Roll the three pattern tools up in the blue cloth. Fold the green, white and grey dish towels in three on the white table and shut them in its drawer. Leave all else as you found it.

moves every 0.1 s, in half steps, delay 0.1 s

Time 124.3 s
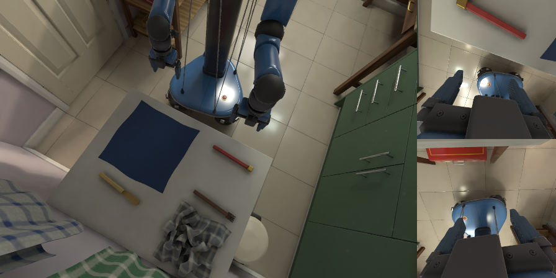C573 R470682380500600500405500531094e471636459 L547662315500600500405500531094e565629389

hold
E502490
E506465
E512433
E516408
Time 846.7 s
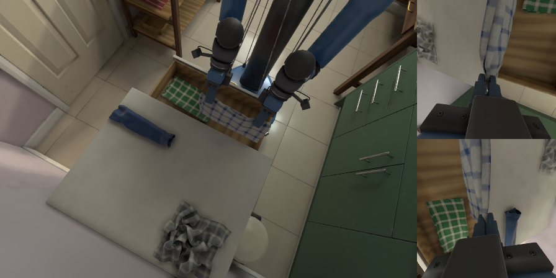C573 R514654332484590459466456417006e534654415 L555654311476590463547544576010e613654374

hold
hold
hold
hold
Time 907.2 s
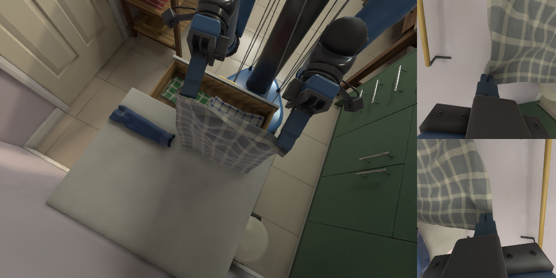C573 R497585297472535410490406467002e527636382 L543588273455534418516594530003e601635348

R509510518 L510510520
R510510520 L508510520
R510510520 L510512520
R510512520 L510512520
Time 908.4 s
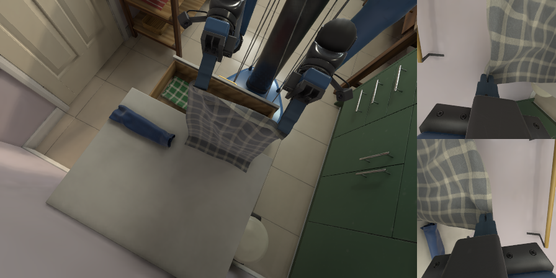C573 R503596309472536411490407466002e533646395 L549598285454535418517594531003e610645359

R507516514 L507516514
R505512511 L505512511
R503506505502500499500 L503506505502498499500
L501502502
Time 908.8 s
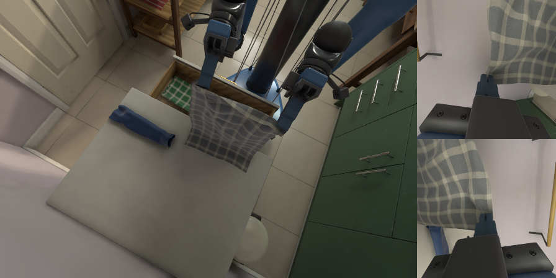C573 R505600312472536411490407466002e535649400 L551602288454535418517594530003e613648363

L500500500500500500500
hold
hold
hold
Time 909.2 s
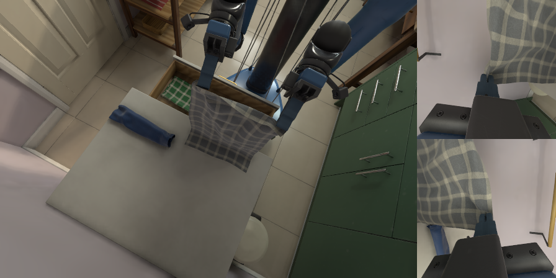C573 R505600312472536411489407465002e535649399 L551603288455535418517593531003e613648363

hold
hold
hold
hold
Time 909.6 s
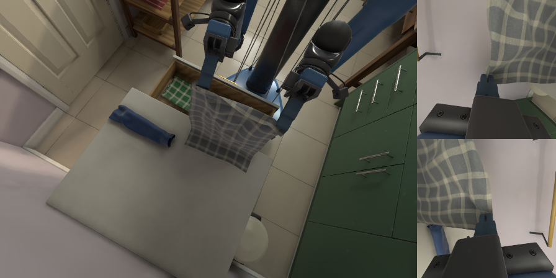C573 R505600312472536411489407465002e535649399 L551603288455535418517593531003e613648363

hold
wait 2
R503504505 L502504504
R505510511 L505510509
R508516516 L508516516
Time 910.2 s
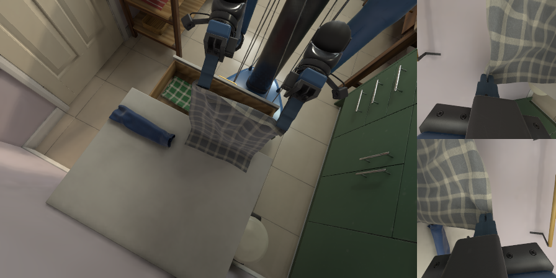C573 R505601313472536411489407465002e536649400 L551603289455536418517593531003e613649363

R510520520 L510518520
R511522521 L510522520502500499500
R511522521 L508522520
R510524520 L508522520
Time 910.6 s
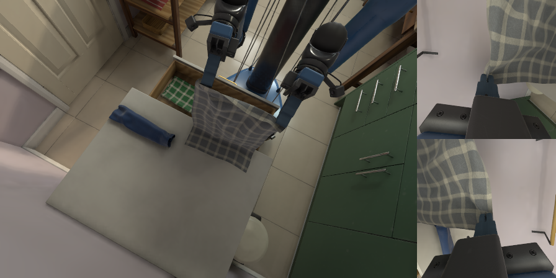C573 R507605317472536411489407465002e538652406 L554608293455536418518593532003e617651367

R508522520 L509522518
R508522520502498499500 L510522520
R511522521 L510522520
R511522521 L510522520502500499500
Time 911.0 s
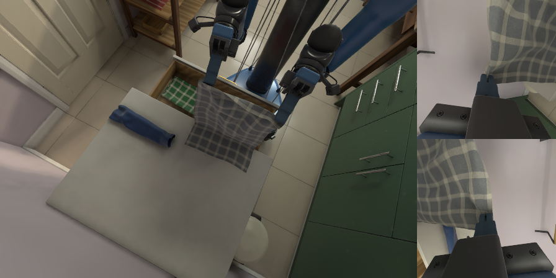C573 R509610321473537411489407465002e541655414 L556613297455536418518593532003e623654372

R510522520 L510522520
R509524518 L509524518
R508524516501500502500 L507522514
R505520509 L505520509
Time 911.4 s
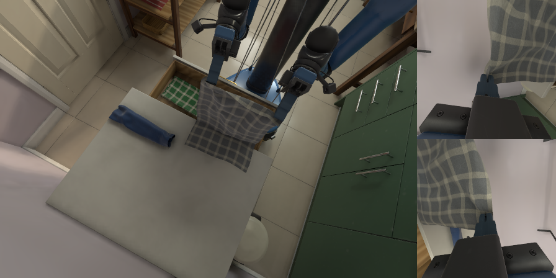C573 R511616326473537411489407464002e545657422 L558618301455537419518593533003e628656376

R501518502 L501518502
R497518495 L497518495
R495518491 L496518488
R493518486 L494518485
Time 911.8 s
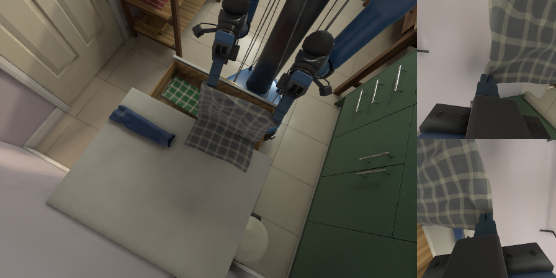C573 R512620326473537411490407464002e547658427 L558622301455537419518593532003e632657379

R491520482502500499500 L492520484502500499500
R489522479 L492522484
R489522479 L491520482
R490520480 L490520480502500499500
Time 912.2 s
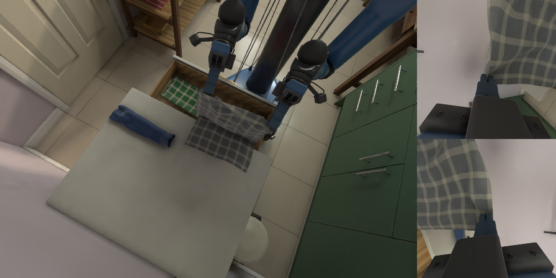C573 R509625321473538411489408463002e547658427 L556627297455538419518592533003e632657378

R490522480502500499500 L491520482
R490522480 L491522482
R490522480 L491522482
R490520480 L491520482502500499500
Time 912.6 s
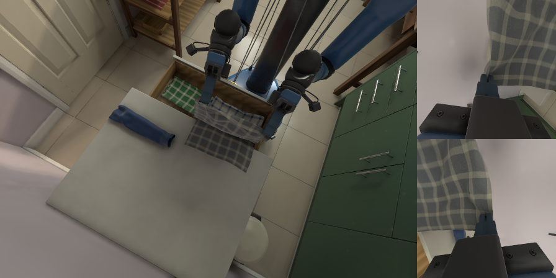C573 R507629318474539412489408463002e546658426 L554631293456539419519592534002e632657378

R490520480503500501500 L491520482
R489522479 L491520482
R490520480 L491520482
R493516486 L493516486503500501500
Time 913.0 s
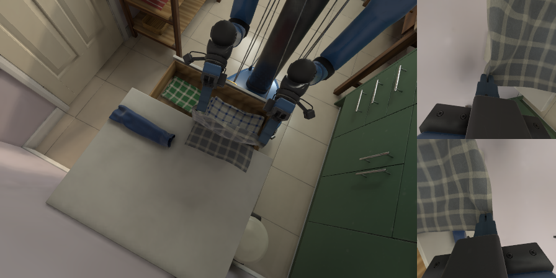C573 R505635312473540412489408462002e545658424 L551637289456540420519592535002e631657376

R495512489 L495510491
R497506495 L498506496
hold
R500498500502500499500
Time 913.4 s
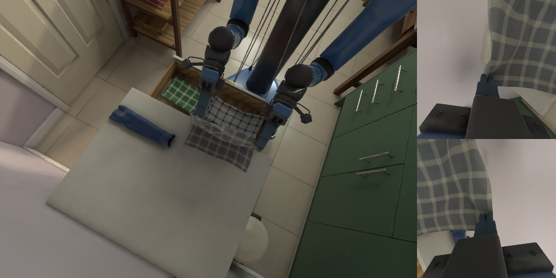C573 R504637310473540412489408462002e545657423 L550639287456540420519591536002e631656376

hold
R500500500500500500500
hold
L500498500
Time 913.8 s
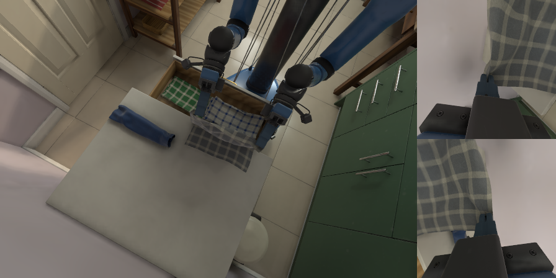C573 R504637310474540412489409461002e545657423 L550639287456540420519591536002e631656376

hold
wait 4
R498504492502500499500 L498506492502500499500
R494512480504500498500 L495512482503500496500
R491522469506500499500 L492518471504500495500
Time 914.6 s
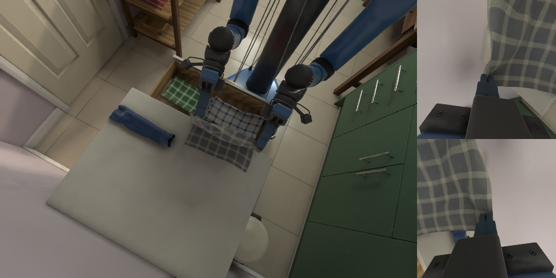C573 R504637310474541413489409461002e545657422 L550639287456541420519591536002e630656375

R487528462506500499500 L489524461505500497500
R488528459508500498500 L488526459507500496500
R488528459508500498500 L489526461507500496500
R486528460507500496500 L489526461507500496500
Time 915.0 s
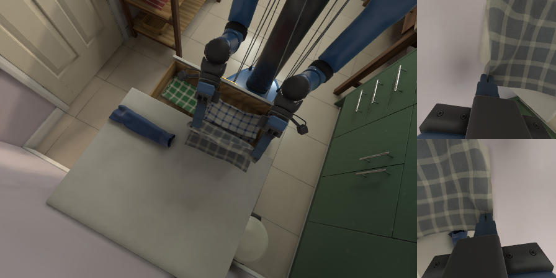C573 R501642303474545414487411457002e542656416 L548644280457545422522589539002e627655371

R487528462507500496500 L488526463507500496500
R487528466506500499500 L488526468505500497500
R487528471504500500500 L487524471505500497500
R487526471504500498500 L486524473505500497500
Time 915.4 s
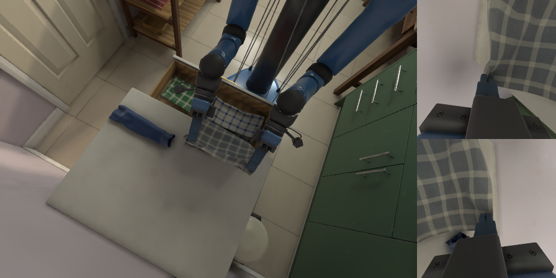C573 R498650293475551417485414452002e539653409 L545651270458551424525586544002e623652365

R486526473505500497500 L486524473504500498500
R486526473506500499500 L488524472504500498500
R486526473504500500500 L488526472505500497500
R486526473504500498500 L486524473505500497500
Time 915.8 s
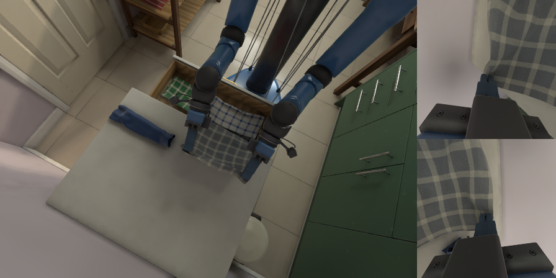C573 R495656286476554419484416448002e537651403 L542656264459554426526584547002e620650361

R486526473504500498500 L487524475504500498500
R489522479504500500500 L489518479504500498500
R493514486 L493514486
R496506493502500499500 L496506493
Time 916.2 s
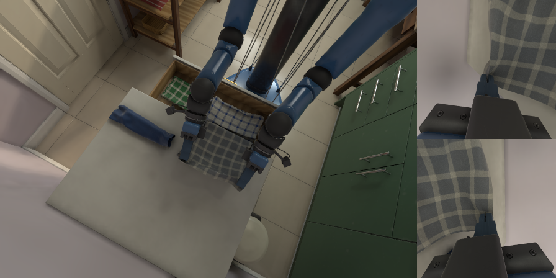C573 R492662280476557421484418446002e535648399 L539662258460557428528582550002e616647356

hold
R501498502
hold
hold
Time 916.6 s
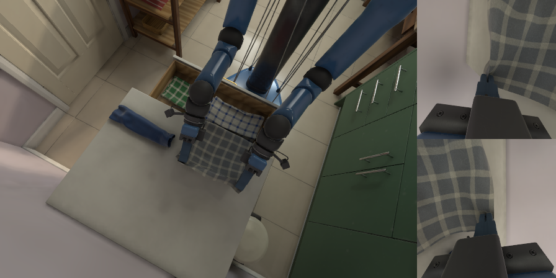C573 R491662280477557421483418445002e535648398 L539662257460557428528582550002e616647356

hold
R506500512 L506500512
R513502525498502501500 L514502527
R520502539496502502500 L521502541496500502500
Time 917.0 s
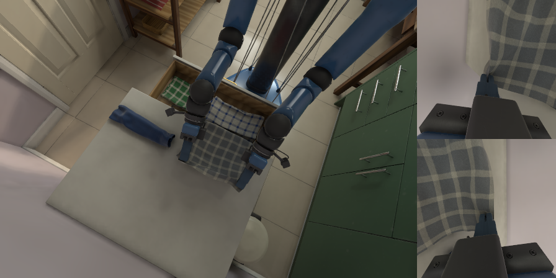C573 R492663281477557422483418445002e535648399 L539663258460557428528582550002e616647356

R526504550496500502500 L523504549495500503500
R527508553495500503500 L525508552495500503500
R527510552494500501500 L527510552495500503500
R526514550494500501500 L525512548495500503500
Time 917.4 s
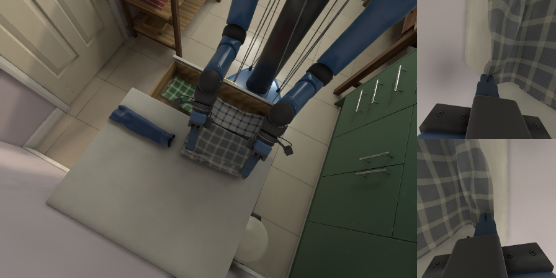C573 R498664292475554420484416449002e540654409 L545664270459554426526584547002e623653365

R525516548495500503500 L523516544495500503500
R523518544493500504500 L522518543493500504500
R521518541492500502500 L521518541493500504500
R521522541494500501500 L520520539495500503500
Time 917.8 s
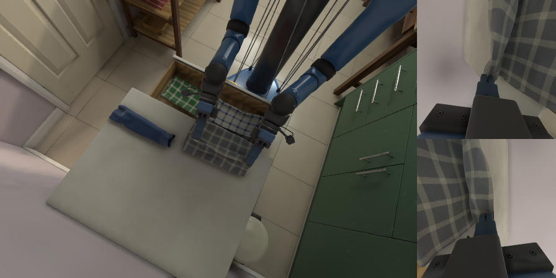C573 R503668303474549417486413453002e545657422 L550668280458549424524587543002e632657375

R520524539494500501500 L518524536496500505500
R517522534495500503500 L516524532496500505500
R515522528495500503500 L515524528495500503500
R514522527 L514522527
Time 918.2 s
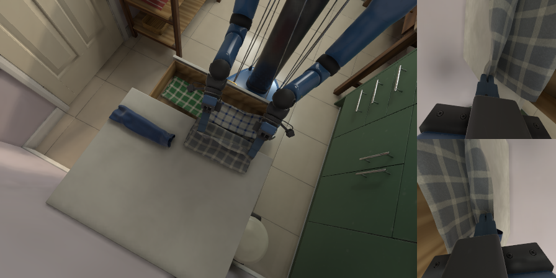C573 R507673311473545415487411457002e550659434 L554673288457545422522589540002e640658382

R513524525496498500500 L512522523496500502500
R510524524496498500500 L511522521495500503500
R510522524496500502500 L512524523
R510518520496500502500 L509518518496500502500
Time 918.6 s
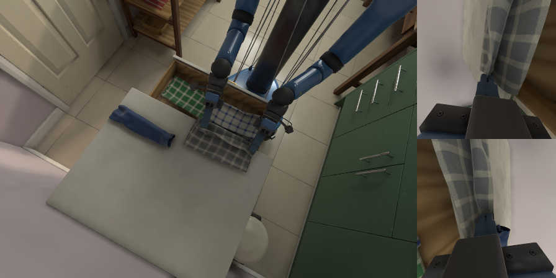C573 R510678316474542413487409460002e552659441 L557678293456542421521591537002e645659387

R507514514 L508514512
hold
R501502502 L501502502
hold
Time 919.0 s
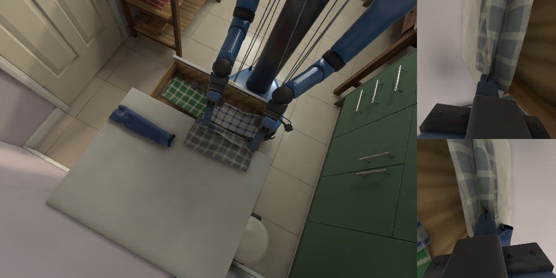C573 R511680319474541413488409461002e554658445 L558680295456541420520591535002e648659389

R500500500
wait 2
R503500505498500501500 L502500504
R503498510498500501511 L504500507500498500511
R501496506 L503496505
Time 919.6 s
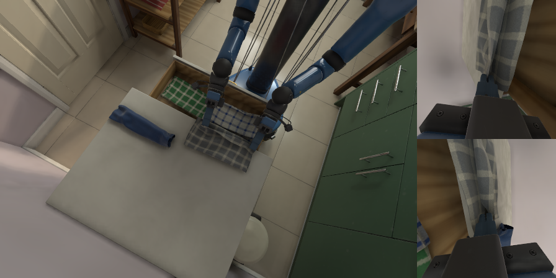C573 R511681319473541413488409461002e554658446 L558680295456541420520591536002e649659389

R500492500500502500521 L500492500500500500521
R499492498 L498492496
R499492498500500500533 L498492496498500501526
R500490500 L501490502
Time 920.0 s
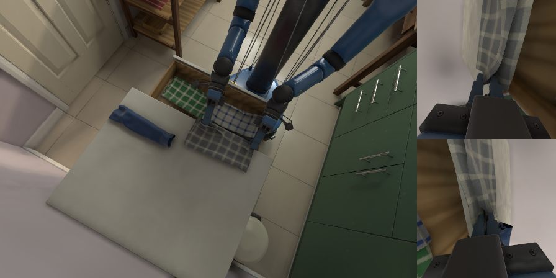C573 R511680320473540413488409461009e554658446 L558680296456541420520591536016e649659389

R503488505498500501506 L505494509
R508492516 L506492515
R512492523 L507492523500500500503
R513494525 L509492527
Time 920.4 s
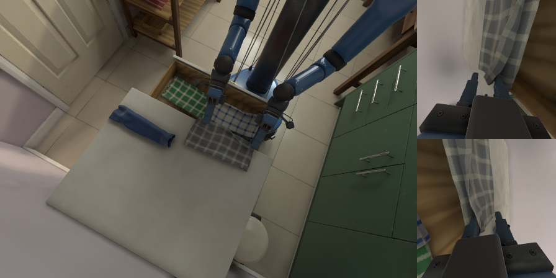C573 R512677321473540412488408462036e555658448 L559678297456540420520592535035e650659390

R513494525498500501504 L508494529498500501503
R514498527 L507496528
R515502524498500501506 L506502529498502501506
R514514518498504501500 L499514525
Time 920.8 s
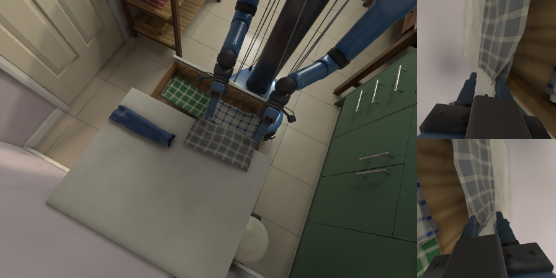C573 R515676327473539412489408463040e557657454 L561676303456540419519592535041e654658393

R509526513498508501506 L492528524499504503505
R508532512498508501500 L490534523499506503500
R507534510498508501503 L489532522498506501503
R506528508500506500500 L490526516
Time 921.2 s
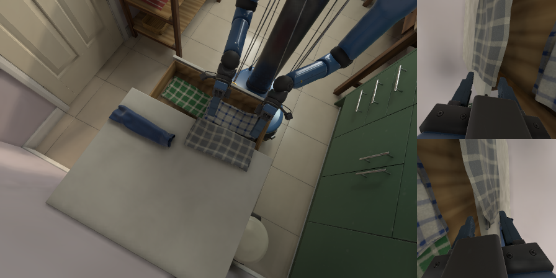C573 R517680330469538413488407464052e557656459 L560680308454538420519592533052e658658394

R505518504500504500500 L495520512500504500500
R503510501 L496510506
R501504502500502500500
R500500500
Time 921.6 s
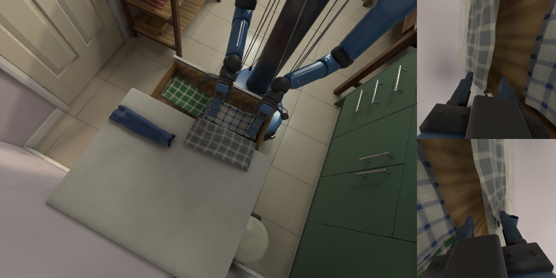C573 R518686332465537414487407465055e556656460 L558686312451538421520593532055e658658394

hold
hold
R500498500500500500494 L499500498
R498498496 L497500495
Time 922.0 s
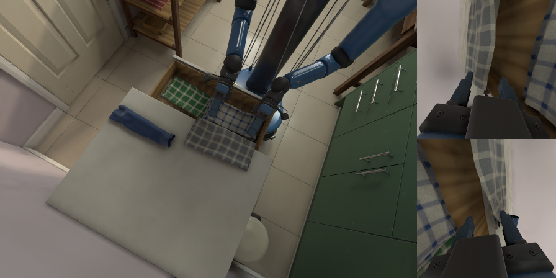C573 R518686332465537414486407465055e556656460 L558686312451538421520593532055e658658394

R496496493 L495502491
R495496491 L495502491
R497496490 L495502491
R497496490499498498495 L496502488500498500503
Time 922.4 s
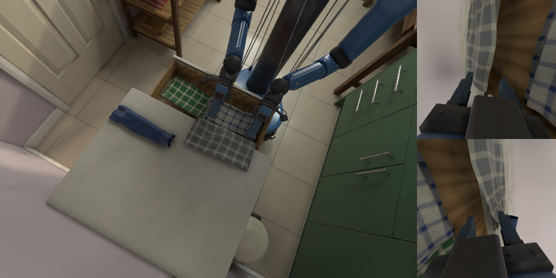C573 R518685330465537414486407465049e555656459 L557686310451538421520593532055e657658393

R495496491 L496500488
R495496491 L495502491
R498496492 L495502491
R498496492 L495502491
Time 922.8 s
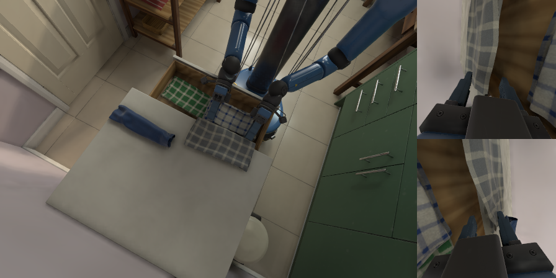C573 R517684328466537414486407466044e555657456 L556687308452538421519593532058e655658392

R497498490 L495500491
R495500491 L495500491
R495498491 L495500491
R495498489 L495500491
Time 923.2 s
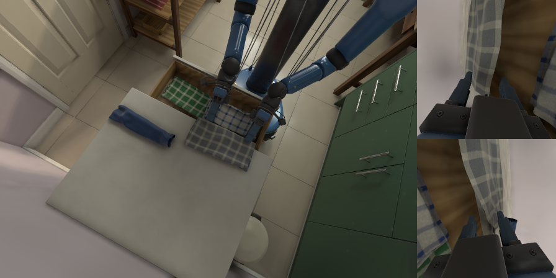C573 R516684326466537414486407466044e555657454 L555687305452538421519593532058e653658392

R495500489 L496500493
R494500492 L496498493
R495500491 L495498491
R495500489 L495500491
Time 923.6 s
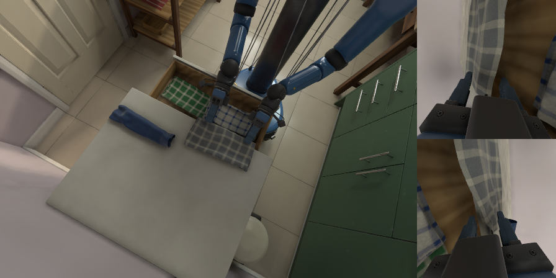C573 R515684324466537414486407466044e555657452 L554687304452538421519593532058e651659391

R495498489 L495500491
R495498491500500500497 L495500491500500500497
R495500491 L496498493
R495500491500500500492 L497496495
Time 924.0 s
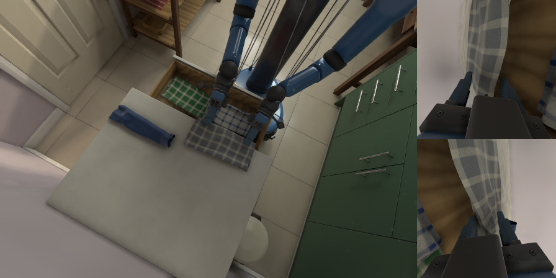C573 R514684321466537414486407466044e554658450 L553687302452538421519593532058e650659390

R497498495 L499496498
R499496498500500500487 L502496504
R501496502 L504494507500500500486
R500492500498500501495 L504492507500500500479
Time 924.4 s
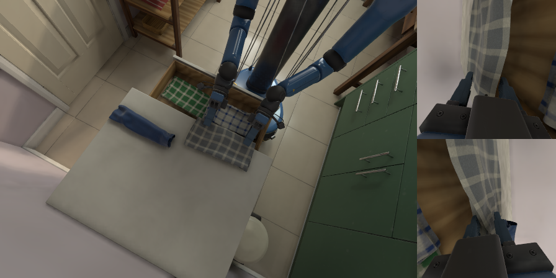C573 R513684321466538414486407465031e554658448 L553686302452538421519593532048e649659390

R501496502 L504494507
R500494500500500500494 L503494505500500500492
L503496505
R499496498498500501492 L503496505500500500492
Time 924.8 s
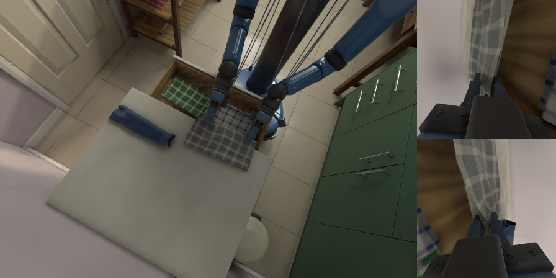C573 R513683321466538414486407465022e554658449 L554685303452538421519593532026e651659390

R501496497 L503496505
R500500500500500500500 L499500498
L498504496
R501502502
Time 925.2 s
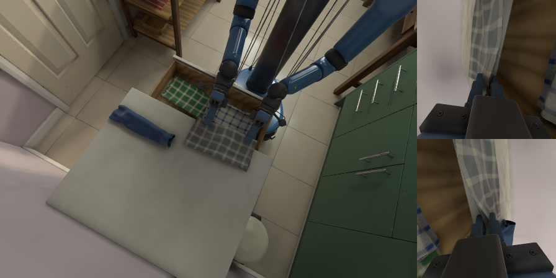C573 R514683321466538414485407465014e554658449 L554685303452538421519593532018e651659391

hold
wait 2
R501498502498500501497 L501498502500502500496
R500496500498500501495 L501496502500502500492
L501496502
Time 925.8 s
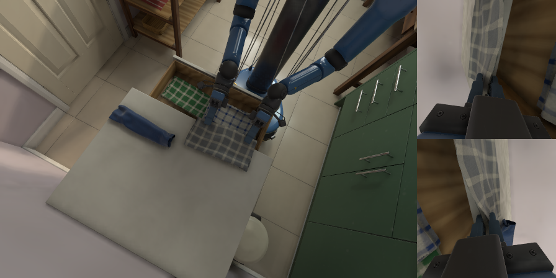C573 R514683321466537414486407466014e554658449 L554685303451538421520593532018e651659391

L501496502
R500498500501500502497 L501496502500500500497
L501496502500500500494
R500496500
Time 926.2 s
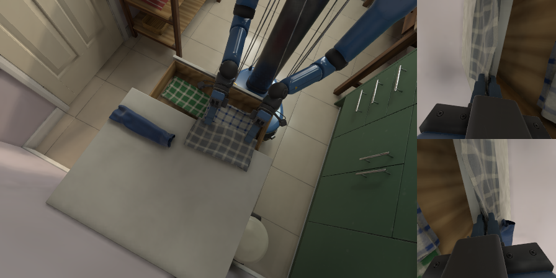C573 R514683321466537414486407466010e554658449 L554684304451538421520593532011e652659391

R500496500500500500495 L501498502
L502496504
R499498498
hold
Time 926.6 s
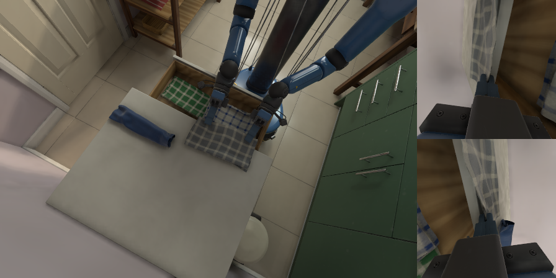C573 R514682321465537414487407466003e554658449 L555683304451538421520593532004e652658391

hold
hold
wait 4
R500492504504500498500 L500492500501500497500
R501484506507500496500 L501482502506500495500
